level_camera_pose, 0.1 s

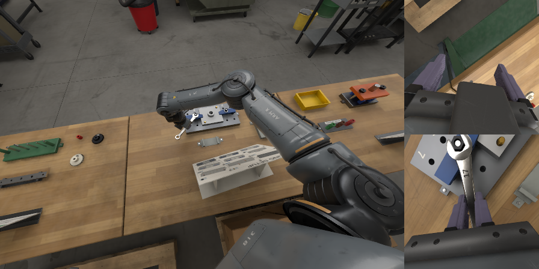R -89 699 419, 18 94 28, 83 0 -56, 17. L -458 660 -261, -34 94 6, -81 -32 50, 94. Base. Head -41 63. Camera 780, 0 89 45, 100 0 0
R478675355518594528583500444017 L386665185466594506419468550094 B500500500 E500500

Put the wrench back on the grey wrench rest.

R478670355518594528585500447007 E501500
